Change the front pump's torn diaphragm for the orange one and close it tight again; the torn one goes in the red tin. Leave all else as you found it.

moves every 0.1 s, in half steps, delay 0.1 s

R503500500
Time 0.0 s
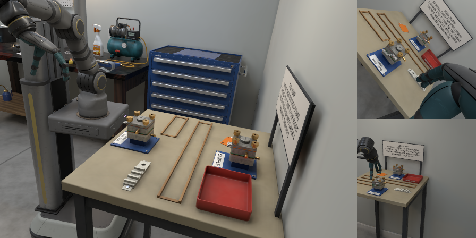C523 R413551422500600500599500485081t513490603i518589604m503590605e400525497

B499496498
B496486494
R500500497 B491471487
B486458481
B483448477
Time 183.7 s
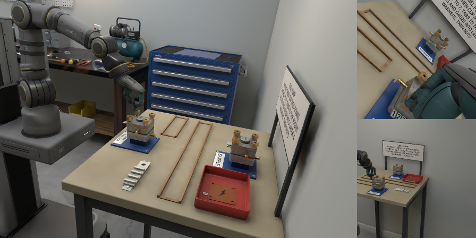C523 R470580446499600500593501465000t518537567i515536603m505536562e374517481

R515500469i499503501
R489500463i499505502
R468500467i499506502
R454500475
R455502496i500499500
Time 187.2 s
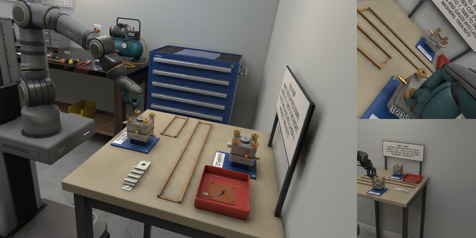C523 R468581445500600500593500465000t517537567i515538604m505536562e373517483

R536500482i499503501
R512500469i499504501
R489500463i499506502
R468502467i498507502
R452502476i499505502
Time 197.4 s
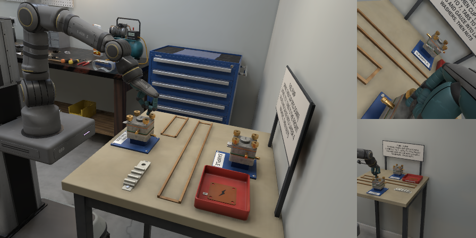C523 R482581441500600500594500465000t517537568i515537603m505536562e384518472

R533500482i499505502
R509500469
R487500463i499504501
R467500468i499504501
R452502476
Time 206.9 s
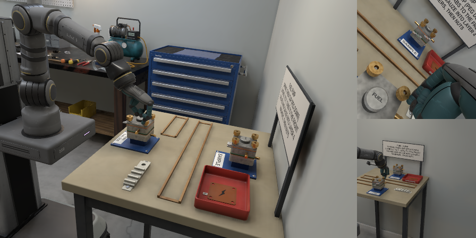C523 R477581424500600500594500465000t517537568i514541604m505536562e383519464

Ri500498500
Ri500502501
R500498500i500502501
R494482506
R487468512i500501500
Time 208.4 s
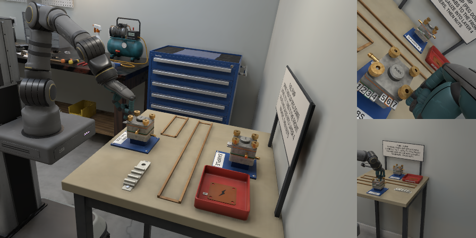C523 R464580429500600500594500465000t517537568i515540605m505536562e381518485

R533500532
R548500518
R545502498
R534500481i499504501
R511500468i499504501
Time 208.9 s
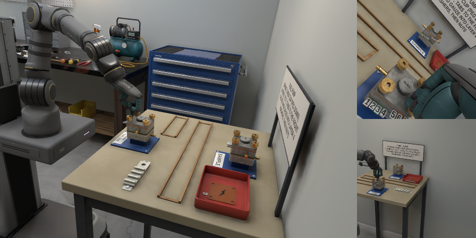C523 R469580433499600500594501465000t517537567i515537604m505536562e382518486

R487498463
R467500468i499504501
R452500479i499503501e496504534
R453502498e495506547
R467500518
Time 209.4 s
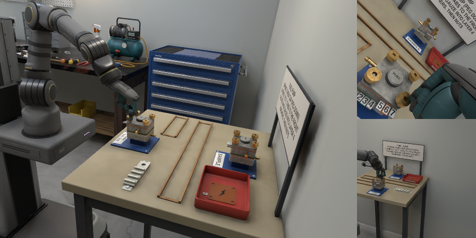C523 R466580428500600500594500465000t517537568i513546606m505536562e382518483

R491500531i500497499
R513500534i500496499
R536502532i500496499
R549502522i500497499
R547502500
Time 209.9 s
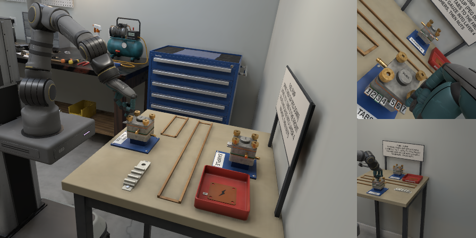C523 R465580433500600500594500465000t517537568i515537603m505536562e382519489

R536500482
R512498469i499504502
R488498464i499505502
R467500468i499505502
R452502476
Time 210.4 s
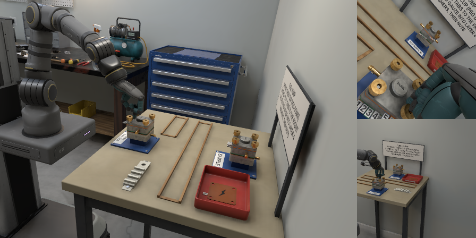C523 R470580430500600500594500465000t517537567i514543605m505536562e383518482

R453502498i500498499
R466500516i501494498
R491500531i500496499e498506541
R513500534i500498499e505504526
R533500526
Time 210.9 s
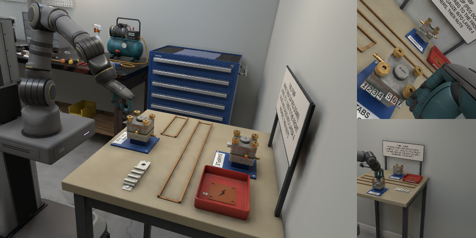C523 R463581430500600500594500465000t517537567i515539604m505536562e381519488

R545500515
R544502497i500501501
R534500481i499503502
R509500469i499503502
R488498464i499505502
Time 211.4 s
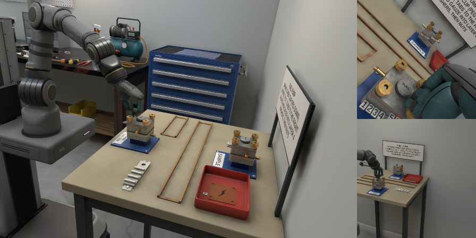C523 R470581432499600500594501465000t517537567i515536603m505536562e384518485

R465500470i499505502
R451502478
R453502498i500499500
R466502516i500498499
R491500531i500497499
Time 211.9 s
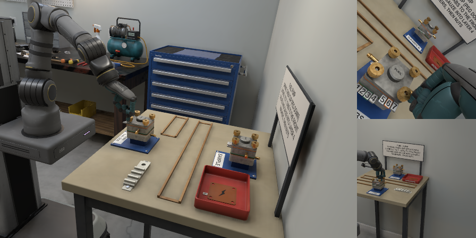C523 R464581428500600500593500464000t517537568i513546606m505536562e383518486

R513500534i501496499
R536500532i501495499
R549500522i500497499e515498481
R545502498i500499500e516496465
R534500481i499503501
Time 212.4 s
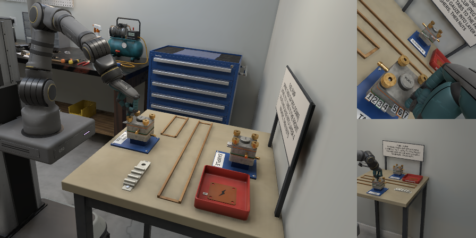C523 R467581433500600500594500465000t517537567i515535603m505536562e383519489

R509500469
R487500466i499504501
R465500470i499503501
R452502476i500501500
R453502498i501495499
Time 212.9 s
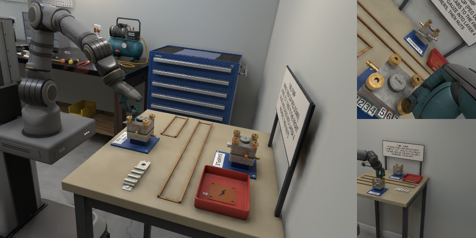C523 R468581428500600500593500465000t517537568i513546606m505536562e384518484

R464500515i501495499
R478500518i501494498
Ri501495498
R497500506
Ri500498500
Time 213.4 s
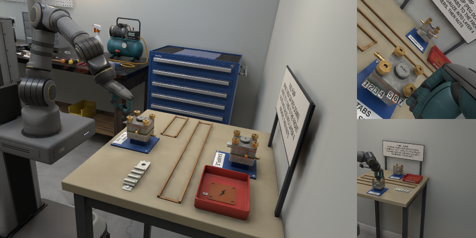C523 R463581430500600500594500465000t517537568i515540604m505536562e382519490

hold
hold
R511500512i500501500
R524500522
R539500523
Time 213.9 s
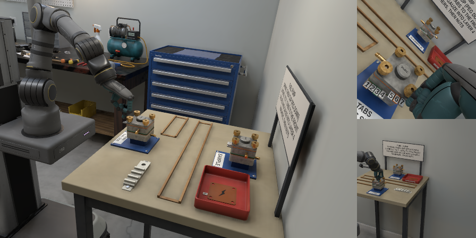C523 R463581431500600500594500465000t517537568i515539604m505536562e382519490

R546500514i500501501
R545502495e515494464
R536500480i499503502
R511500468
R487498463i499503501
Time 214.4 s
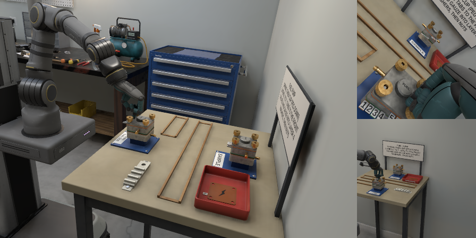C523 R471581432499600500594501465000t517537568i515539604m505536562e385519486

R462500469
R450500479
R452500499
R463496519i500497499
R482482528i500497499
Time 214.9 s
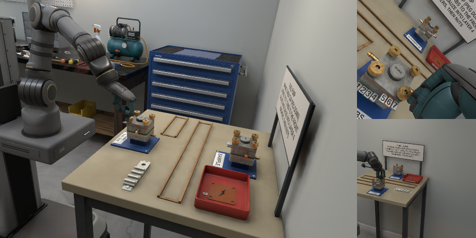C523 R464581428500600500594500465000t517537568i514544606m505536562e384519487

R499466525i500497499
R520456512
R535456499e513498485
R533470494i500501500e513498479
R521484493
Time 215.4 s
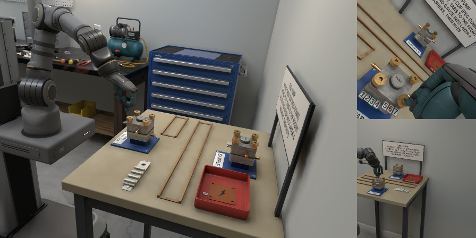C523 R466575431500600500594500465000t517537568i515539604m505536562e383520492

R510494496
hold
hold
Ri500501501
Rt500500502i499504502
Rt499498515i499516504m499501510
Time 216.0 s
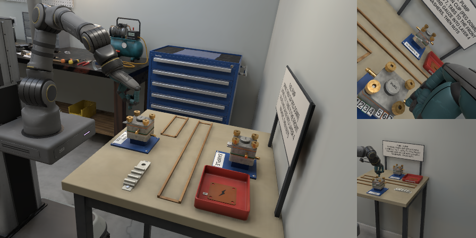C523 R467573431500600500594500465000t517537567i515539604m505536562e384519490

Rt497484532i500533503m498512529
Rt496464535i501542500m498531540
Rt496455523i504536497m499549533
Rt498465508i504524496m500539517
Rt499481499m500525503
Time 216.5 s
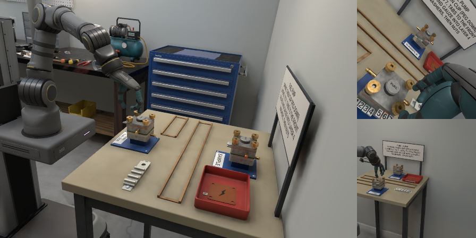C523 R467573431500600500594500465047t514509605i515577607m503561602e384519490

Rt500492498m500512499
hold
hold
R500500500500480500500t500507501i500494501m500493500
R500500500500458500500t500512501i500488501m500488500
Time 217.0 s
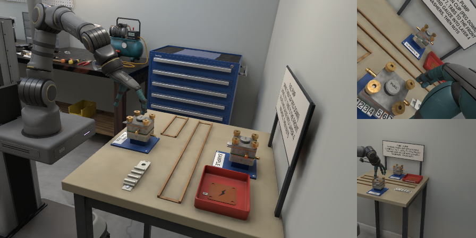C523 R467573431500600500594500465081t513489603i518589604m503589605e384519490

R500502497500442500500t500512501i500488500m500488500
R500502497500436500500t500512500i500489500m500488500
R500504497501434499500t500512500i500489500m500488500
R500502497501434499500t500512500i500488500m500488500
R501502499501432499500t500513500i500489500m500488500
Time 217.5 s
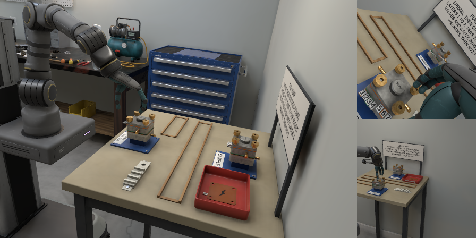C523 R467574431500600500600500493058t513504605i518574605m503574605e382518479

R500502497500434500500t500502500i500499500m500499500
R500502500500434500500t500506499i500497499m500499499
R499502499500434500500t500501500i500496500m500497500
R500502500500434500500t500504500e506520411
R500502497500434500500t500503500
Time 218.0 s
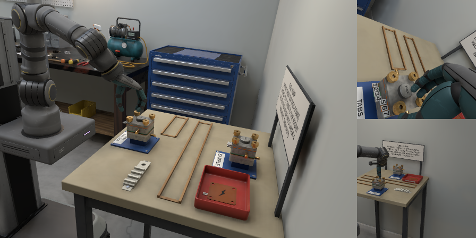C523 R467574431500600500591500542035t513516604i518563605m503564605e382519463

R500502497500434500500t500505500i500498500m500499500
R500502497500434500500t500501500i500499500m500499500
R500504500500434500500
R500504500500434500500t500499500
R500502500500434500500i500501500
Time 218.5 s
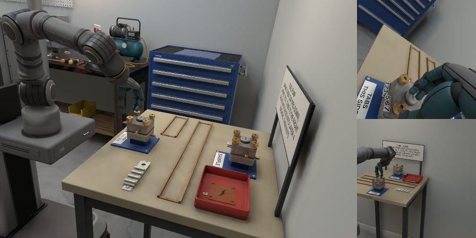C523 R467574431500600500563500578028t513519604i518559605m503560605e385524447

R501502499500434500500
R501502499500434500500
R501504499500436500500
R500514500500454500500
R500526500
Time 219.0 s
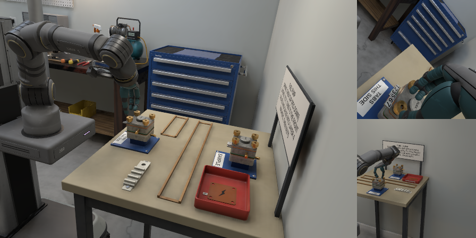C523 R467575431500600500522500597028t513519604i518560605m503560605e394532437

R500532500500490500500
R500530500
R500520500
hold
hold
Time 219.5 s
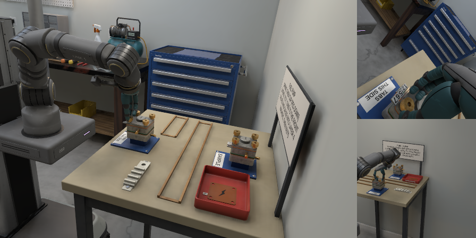C523 R467580431501600500511500599028t513519604i518560605m503560605e396535435

hold
hold
R500500500t500505500i500494500m500495500
R500502500
R500504500501500501500m500495500
R501504499501502501500t500504500i500494500m500495500
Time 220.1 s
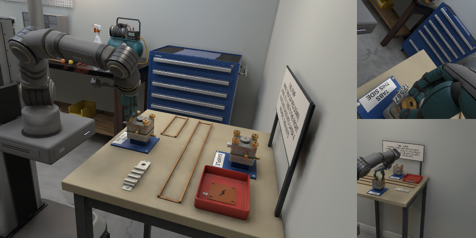C523 R467581431501600500511500599020t513522604i518555606m503556605e396535435

R501502499501512501500t500504500i500494500m500495500
R500500500500528500500i500494500m500495500
R500500500499566501500t500499500i500497500m500495500
R500500503499604501500t500505498i499495498m500498499
R501500501500634500500t501512496i499492497m500497498
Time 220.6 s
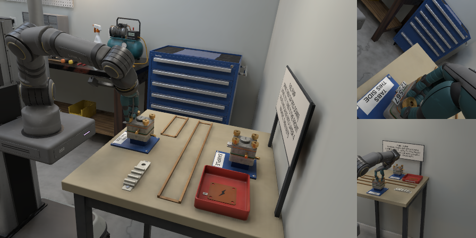C523 R467581431500600500524500597014t513524605i518551606m503551606e393533437

R500500500500650500500t502518494i499490496m500496497
R501500499500654500500
R501500499500656500500t504517495m500495498
R503500497500654500500
R503498497499654499500t506515496i499492497e513500684
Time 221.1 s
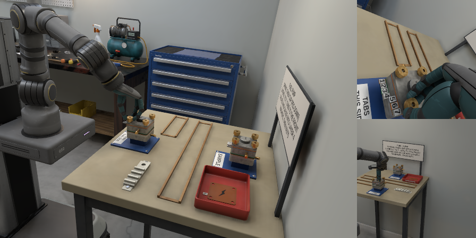C523 R467581432499600501597501526011t510526604i518548605m503552605e382518463

R503498494497654500500m501493497
R502498493497648500500t503514495m501491496e563550678
R502500493497608500500i499493498m501489496
R499502490497564500500t499509497i499493497m500488495
hold
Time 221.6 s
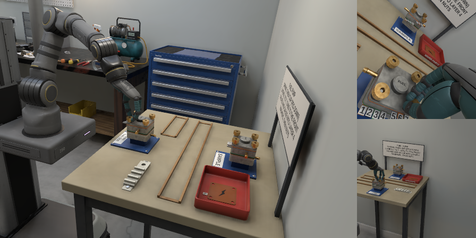C523 R468581432500600501581501442005t515532603i518545604m504554606e389522497

Ri500496498m500487495
Rt499511496i500497499
Rm501488495
R494498494t499506498i499498499m501494497
Rt499500500i499500500m499500500
R494496494t500499500i500501500m500501500
Rt500498500i500501500m500501500
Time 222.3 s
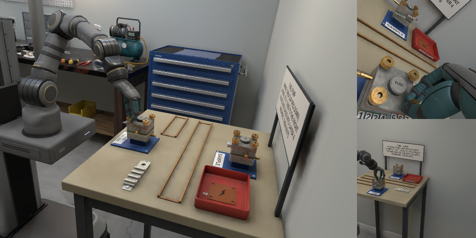C523 R469581432500600500574500432008t516529604i518545604m503554606e392525501

R496488496501492501500t499498500i500501500m500502500
R497470497501478501500t499497500i499502499m500503499
R507462502500448500500t498491500i500511500m500506499
R521464510500410500500t498491501i499513500m500504500
R539478521500380500500t498494501i500511501m501503500
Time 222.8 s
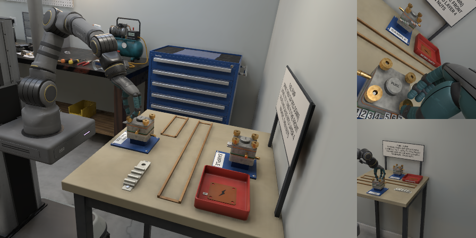C523 R468577432500600500582500443019t515523604i518552604m503558605e389523498

R548492524500362500500i500504501
R552498525500354500500e485504276
R553498527501352499500
R552500525501352499500
R549506522501354499500
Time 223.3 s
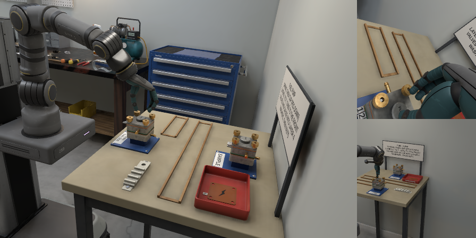C523 R477575437499600500597501523028t513519605i518559605m504560605e383519462

R541524516501376499500
R528540509501412499500
R513540505501450499500
R504526502
R500512500500492500500
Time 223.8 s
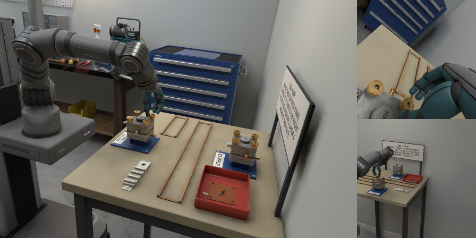C523 R484580440500600500552500585028t513519605i518559605m504560605e397535436

R500502500
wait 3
R500500500t499504500i500497500m500497500
R501502499t499507500i500494500m500494500
hold
R501504499500502500500t500506500i500494500m500494500
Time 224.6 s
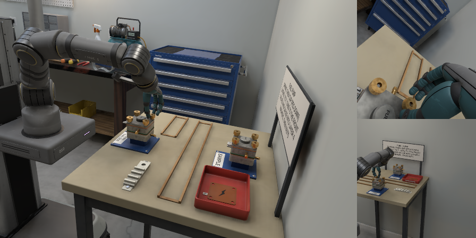C523 R484581440500600500550500586023t513522605i518557606m504558606e398536436

R500502500500512500500t500501500i500494500m500494500
R500502500500528500500i500494500m500494500
R499500501500568500500i500499499m500496499
R500500500500606500500t501509497i500496498m500499498
R500500500500636500500t502516495i499493497m500498498
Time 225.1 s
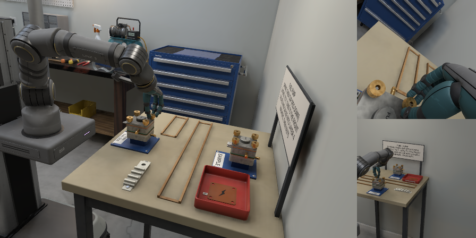C523 R484581440500600500561500579014t512524605i518551606m504551606e395533438

R500502500500646500500t503521493i499489496m500496498
R503502500500644500500t504519494m500495498
R503502497500636500500t503515496i499493498
R503500494500628500500t505515495m500492497
R502500496499622499500t507516495i499493498
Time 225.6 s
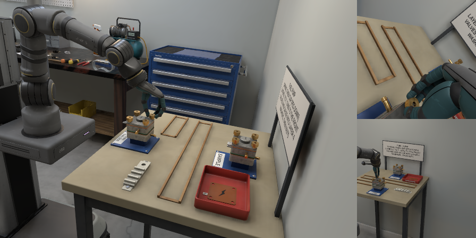C523 R484581441498600500600502499011t509527604i518548604m503554606e386519462

R503500494499622499500t509516495i499494498m501490497
R500498492499630499500t504514495m501489495
R500498489497636500500t501511496m501487494
R499496487496610498500t498506498m500488495
Rt497505498m499488496
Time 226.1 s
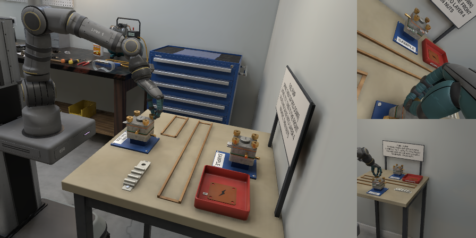C523 R485581442499600502566502425002t516535602i517543603m505556606e389519467

R492498489494532500500t498508497i500497499m499490497
Rm499490497
hold
Rt498509496i499497498
Rm500490496
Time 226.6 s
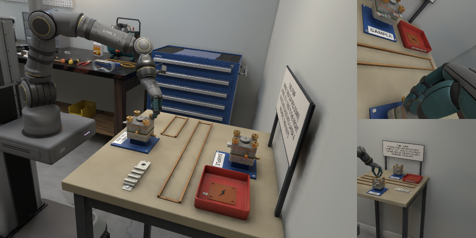C523 R486581441501600500541499409000t516535602i518542603m503555606e394521465

Rt498508497i500498499m500491497
R490498493t497499500i500505501m500496498
R490496493t496488502i500514503m501503499
Rt496484502i501517503m501505499
R492490494501494501500t495483502i500517502m501505499
R496478496501480501500t496486500i500511500
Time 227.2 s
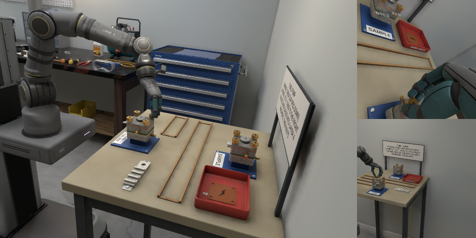C523 R485581440500600499540499408019t514525604i518555605m504558605e394521465

R496468498501456501500t499495500i500503500m500501500
R491470503501422501500t500499500i500499500
R484476504501396501500t501502500
R480486505500384500500
R479490501499382499500
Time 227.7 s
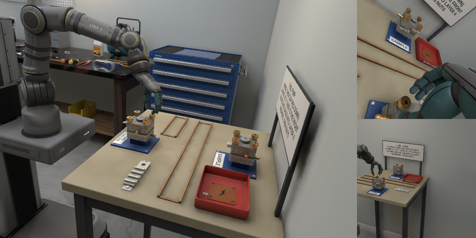C523 R483576441499600501574502433030t512518604i518560606m504560605e387518469

R479494501500380497500t500501500
R479496501500376497500
R476496504502370496500
R474498505502362496500
R473496506502354496500
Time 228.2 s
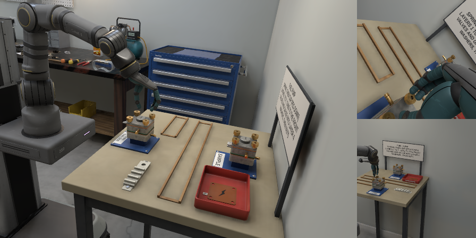C523 R478576442498600500600502509028t513519604i518560606m504560605e383518471

R472498508503350497500
R472500508503348500500e556540388
R472508508503346500500
R476516504501358501500
R482528501501392501500
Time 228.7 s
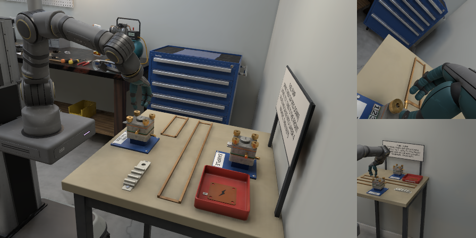C523 R473576444500600499546500589028t513519604i518560606m504560605e392523454

R490532501501432501500
R494526500
hold
hold
hold
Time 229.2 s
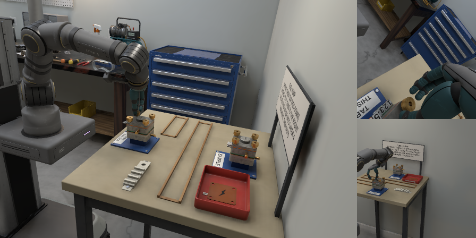C523 R471580444500600500508500600028t513519604i518560606m504560605e399530445

hold
R500502500t500503500i500495500m500496500
Rt500504500i500494500m500495500
R500504500t500504500i500494500m500495500
Rt500504500i500494500m500495500
R500502500500510500500t500504500i500494500m500495500
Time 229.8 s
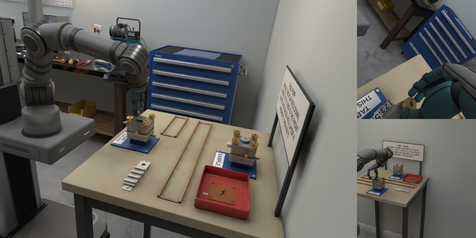C523 R471581444500600500508500600020t513522604i518554606m504555605e399530445

R500500500500528500500i500494500m500495500
R500500500500568500500t500499500i500494500m500495500
R501500501500606500500t500502499i500497499m500499499
R501500501500634500500t501509497i499494497m500497498
R501500499500648500500t502516495i499492496m500496497
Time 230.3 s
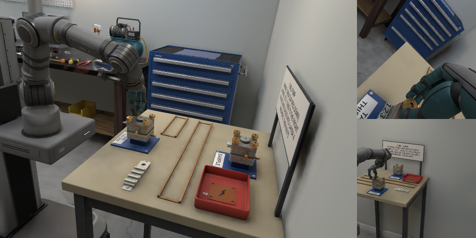C523 R471581444500600500535500594014t513523604i518549606m504551606e394525449

R501500499500654500500t502517495i499491496m500495498
R501500499499654499500m500495498
R500498497499654499500
R500498497499654499500e466504629
R500496497499654499500m500493497
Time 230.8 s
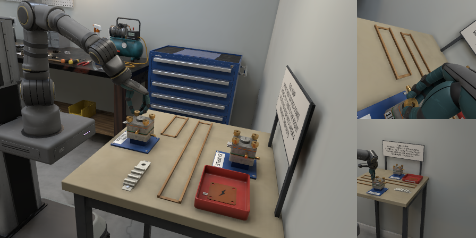C523 R471581445499600500600501509011t512526604i518548605m504552606e381517475

R501496499499654499500e528534645
R503496497499654499500t503512496i499489496m500491496
R503498497499654499500e601584658
R502502496499656501500
R497506494500648503500t503510497m501489495
